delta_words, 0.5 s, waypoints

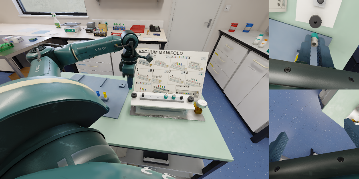R 356 70 71, 0 100 0, -68 0 74, 110. L -21 335 440, -1 100 0, -13 0 -99, 13. Base. Head 47 40. Camera 512, 0 64 77, 100 0 0

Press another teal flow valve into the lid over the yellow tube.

R right 0 tipaway 0 L right 122 down 8 near 12 ccw 1 close 13 B500500500 E499500
